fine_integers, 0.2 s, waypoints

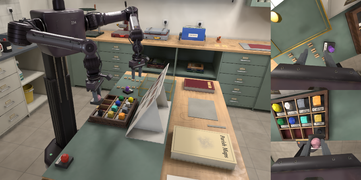R 514 -125 148, -6 14 -99, 41 -90 -15, 30. L 451 290 123, 0 0 -100, -15 -99 0, 50. Base. Camera 1260 -734 673, -56 70 -45, 77 63 2
51445,-12493,14848,-29203,-6379,419,2990,45091,28963,12293,-31325,2328,-13,5026,0,0,0

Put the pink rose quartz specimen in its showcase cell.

50511,-8986,12979,-29203,-6384,411,2,45095,28952,12291,-31320,2328,-19,5026,5,-1,-2
